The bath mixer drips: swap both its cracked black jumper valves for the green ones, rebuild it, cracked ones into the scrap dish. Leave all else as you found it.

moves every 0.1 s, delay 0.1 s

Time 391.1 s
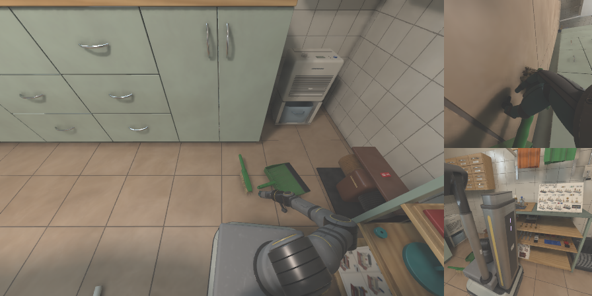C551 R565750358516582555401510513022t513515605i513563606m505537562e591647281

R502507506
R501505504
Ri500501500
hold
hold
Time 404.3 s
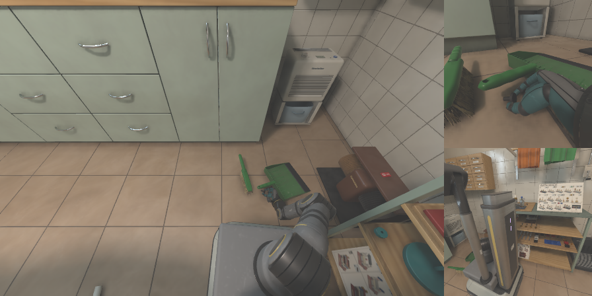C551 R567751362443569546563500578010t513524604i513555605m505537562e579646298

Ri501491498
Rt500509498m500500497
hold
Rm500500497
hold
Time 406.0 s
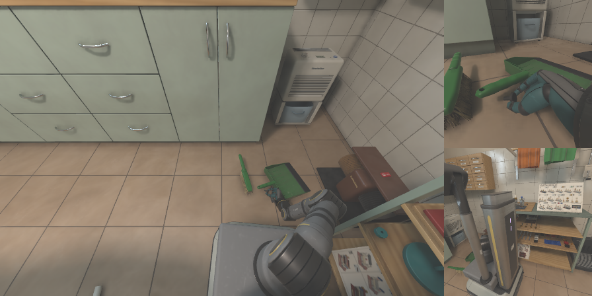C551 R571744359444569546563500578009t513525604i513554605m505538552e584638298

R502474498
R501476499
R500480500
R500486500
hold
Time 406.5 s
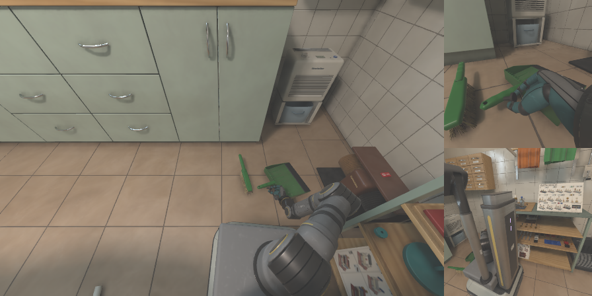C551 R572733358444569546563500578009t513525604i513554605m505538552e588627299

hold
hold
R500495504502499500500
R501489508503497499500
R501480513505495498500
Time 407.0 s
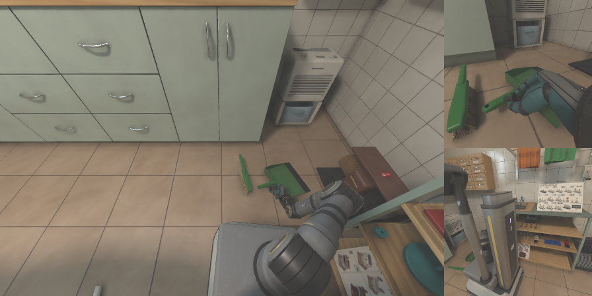C551 R572731358443568546562499578009t513525604i513554605m505538552e588625299

R501473516506493497500
R500465520509492496500
R500459523510490496500
R498454523511488495500
R497450523511487495500
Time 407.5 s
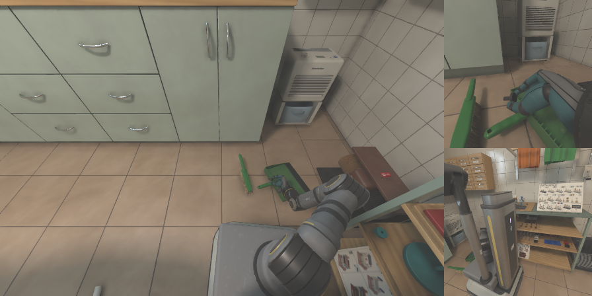C551 R572717366441566547552486584009t513525604i513554605m505538552e588617301

R494449521512486494500
R492449519512486494500
R491450516511486494500
R490450514510486494500
R488451511510485494500
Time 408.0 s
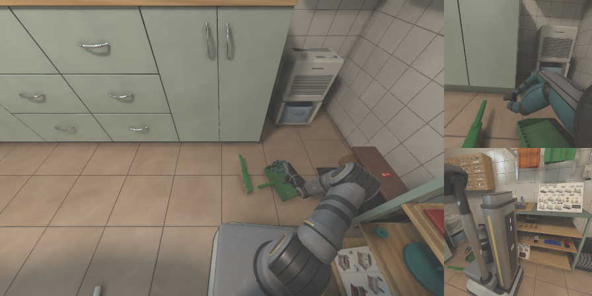C551 R569694375438564545531467589009t513525604i513554605m505538552e586604302

R487452509510485493500
R485454506509485493500
R484455504509485493500
R483456501508484493500
R483457499508484493500
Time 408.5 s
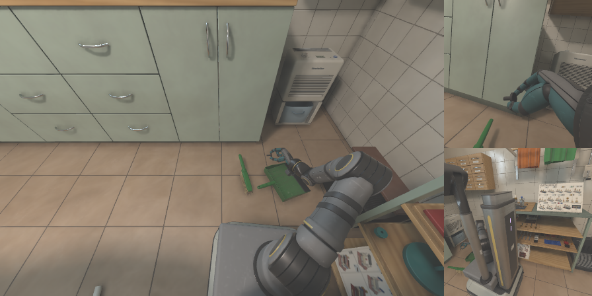C551 R562673378435565540506452588009t513525604i513554605m505538552e581590301

R483459497507484492500
R482461495507484492500
R481463492506484491500
R481464490506485491500
R482466489505485491500
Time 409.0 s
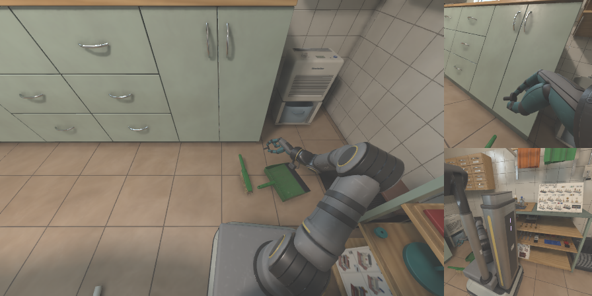C551 R554655376436570531478444580009t513525604i513554605m505538552e575578297

R482468488505484491500
R482470486504484490500
R482472484504485490500
R483474482504485489500
R484476481503485489500
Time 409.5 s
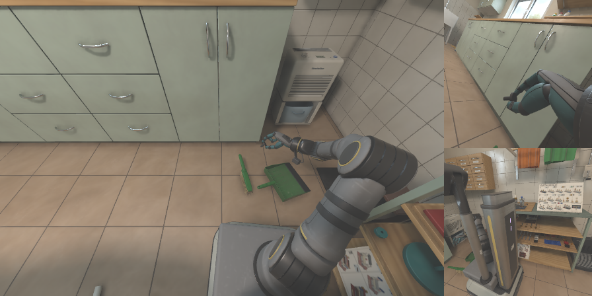C551 R546641369441578522452444568009t513525604i513554605m505538552e567567292

R485477480502485489500
R486479480502485488500
R487481479501486488500
R488483478501486487500
R489484477501487487500
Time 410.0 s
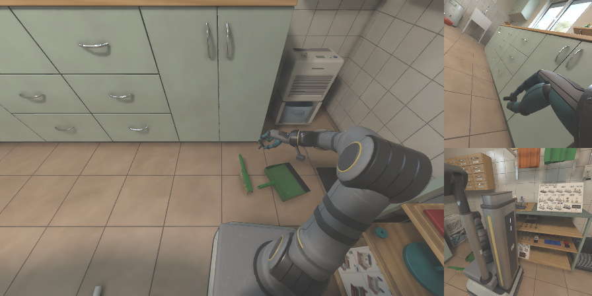C551 R540632360453587513428454552009t513525604i513554605m505538552e559559285

R490485477500487487500
R492486477500487486500
R494487476499487486500
R495489475499488485500
R496490476499489485500
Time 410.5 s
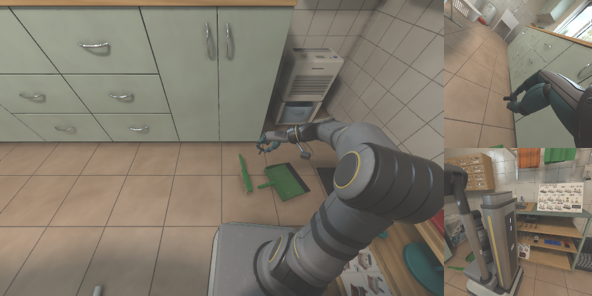C551 R537626349471596506411471536009t513525604i513554605m505538552e550553276

R498491477499490485500
R499491478499490486500
R500492481498492487500
R500494484498493489500
R501496488499495491500
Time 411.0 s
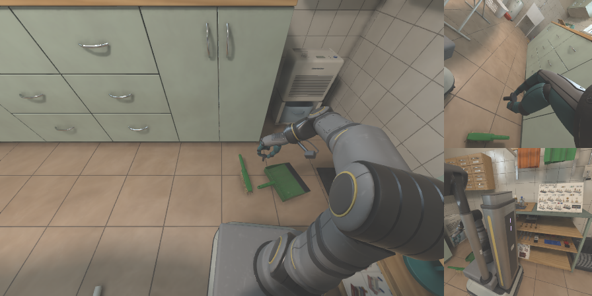C551 R536623339492600501403492523009t513525604i513554605m505538552e543550267

R501497491499496494500
R501498495499498496500
hold
hold
hold
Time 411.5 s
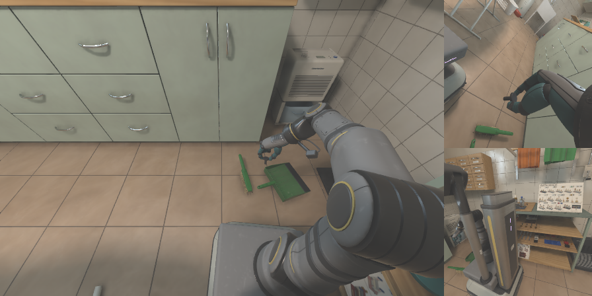C551 R537622336500600500402500518009t513525604i513554605m505538552e540550264

hold
R500497500e500496500
R500493500e500492500
R500489500e500488500
R501486501e500485500
R501482501e500482500
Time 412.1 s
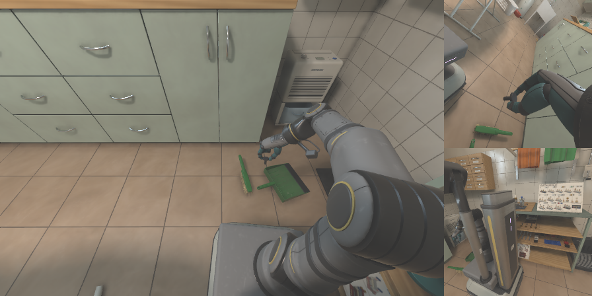C551 R537622336500600500402500518009t513525604i513554605m505538552e540550264

R501478500e500478500
R500474500e500476499
R500471500e499475498
R500471500e499475498
R501472500e499475499
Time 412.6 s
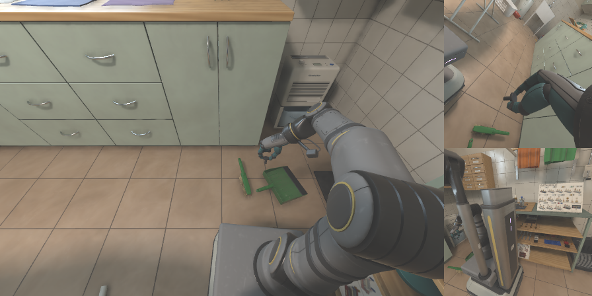C551 R537621336500600500402500518009t513525604i513554605m505538552e540551263

R500473500e500475499
R501474501e500475500
R500475501e500475500
R501475501e500475500
R500476500e500475500
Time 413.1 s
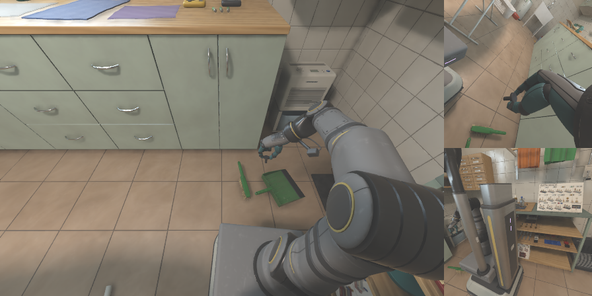C551 R537620336500600500402500518009t513525604i513554605m505538552e540551263

R500476500e500475500
R500475500e500475499
R501475500e500475500
R500475500e500475500
R501475500e500475500
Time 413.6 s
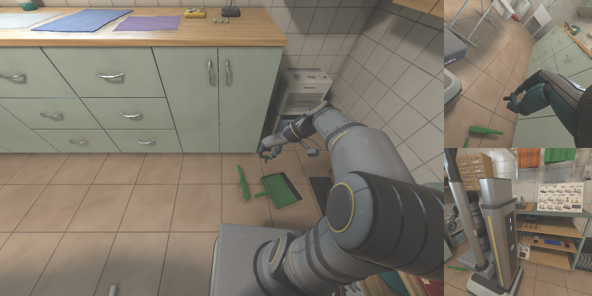C551 R537620336500600500402500518009t513525604i513554605m505538552e540551263

R500475501e500475500
R501475501e500475500
R500476501e500475500
R501476500e500475500
R500474500e500475499
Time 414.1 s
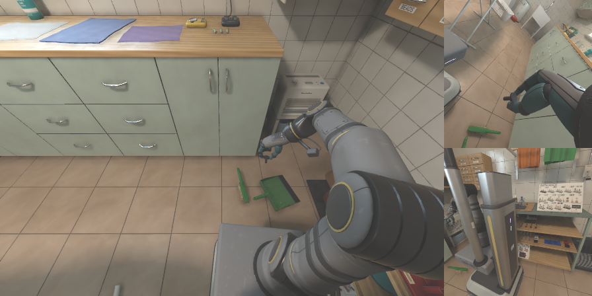C551 R537620336500600500402500518009t513525604i513554605m505538552e540551263

R500474500e500475499
R500475500e500475499
R501476500e500475500
R501475500e500475500
R500475501e500475500
